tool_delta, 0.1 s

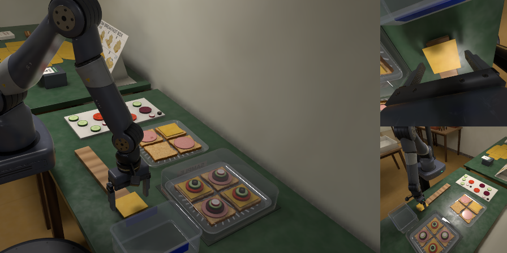R -137 749 807, -1 100 0, -79 0 -61, 102. Base. Camera 1599, 3 51 86, 100 -6 0

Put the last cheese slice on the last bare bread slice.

R500501518 B500500500
